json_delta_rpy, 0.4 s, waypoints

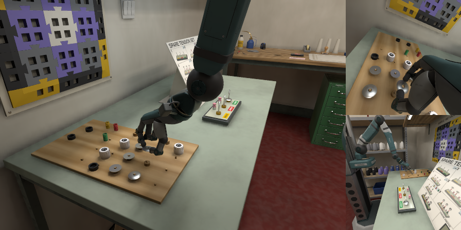R 547 -31 49, 15 26 -95, 87 -48 0, 13, tips 17 27 106, 17 65 108, 7 45 65. Base. Camera 316 395 375, 32 -85 -42, -93 -36 0

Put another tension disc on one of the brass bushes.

{"arm": {"position": {"x": -23.9, "y": -81.3, "z": 33.9}, "rotation": {"roll": 0.3, "pitch": 0.1, "yaw": -10.3}, "grip": 0.11, "thumb": {"thumb_x": -0.1, "thumb_y": 0.8, "thumb_z": -0.2}, "index": {"index_x": 0.5, "index_y": -3.8, "index_z": -1.7}, "middle": {"middle_x": 0.0, "middle_y": -1.0, "middle_z": 2.4}}, "base": {"forward": 0.2, "left": 0.0, "turn_left": 0.0}}
